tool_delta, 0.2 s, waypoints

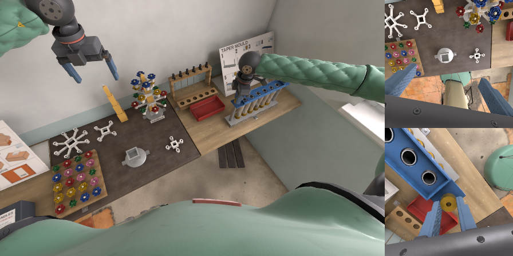R 226 625 551, 0 100 0, 0 0 -100, 27. L -311 373 422, 0 100 0, 99 0 12, 110. Base. Camera 841, 0 85 52, 100 0 0

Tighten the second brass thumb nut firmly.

R501501499500500500473 L500500500 B500500500
